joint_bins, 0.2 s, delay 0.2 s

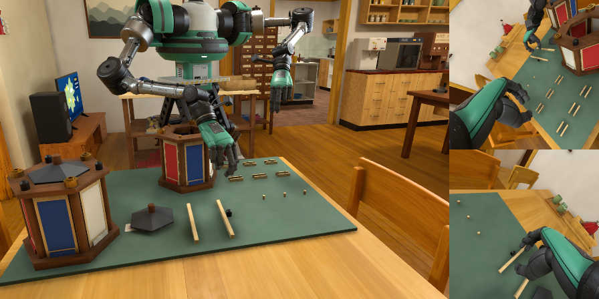R joints 29 43 -39 87 33 -54 31, 550 -272 137, -1 1 -100, 100 0 -1, 35, tips 15 22 124, 24 71 126, 6 72 125, -10 40 66, -21 39 60. L joints 98 47 -117 115 63 -35 34, 433 55 248, 1 0 -100, -66 75 0, 20, tips 15 -29 125, 24 -64 126, 6 -64 125, -10 -40 66, -22 -39 60. Torso joints 371. Base. Camera 1155 -735 468, -74 57 -34, 61 79 0

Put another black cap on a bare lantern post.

133 113 127 99 119 140 132 92 128 128 128 128 128 128 128 128 128 128 128 128 128 128 128 128 128 128 128 128 128 128 55 128 128 128 128 128 128 128 128 128 128 128 128 128 128 128 128 128 128 128
